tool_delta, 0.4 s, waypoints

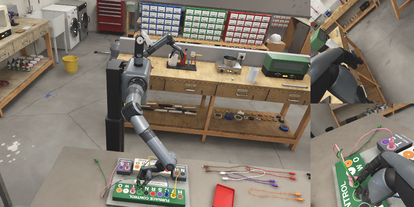R 6 1097 894, -35 68 -65, -74 23 63, 1, tips 16 33 123, 24 58 125, 6 45 64, -14 43 56. L 267 826 2160, 0 100 0, -100 0 8, 96, tips 17 13 122, 29 -106 123, 6 -107 125, -18 -107 121. Base. Camera 1185, 4 53 85, 100 -8 0

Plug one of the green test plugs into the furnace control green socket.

R502496509502501503499t503509498i499491497m500500500r500500500 L500500500 B500500500
